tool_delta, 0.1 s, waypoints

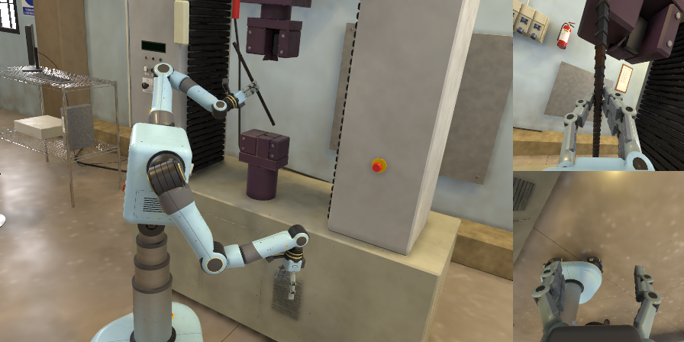R 183 980 1365, -11 99 -2, 23 0 -97, 104. L 14 324 2031, 65 -42 63, 58 -27 -77, 15. Camera 1622, 3 35 94, 100 -7 0

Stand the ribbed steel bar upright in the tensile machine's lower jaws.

R499500499 L494522509488496522485
